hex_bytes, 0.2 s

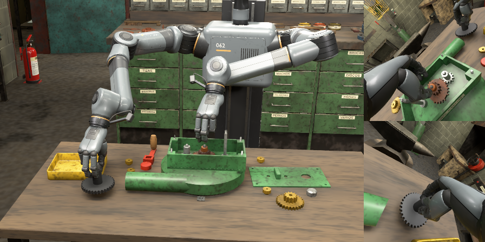R -261 685 1262, 0 100 0, -36 0 -93, 19, tips 16 30 123, 25 65 125, 6 65 125, -14 42 56. L 74 609 1370, 0 100 0, 30 0 95, 32, tips 16 -22 123, 26 -71 125, 6 -71 124, -13 -40 66. Base. Camera 763, 0 38 93, 100 0 0

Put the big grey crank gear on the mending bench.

7EB80F8D1800800800F62800800800800800800800800800800800800800800800800800800AAD800800800800800800800800800800800800800800800
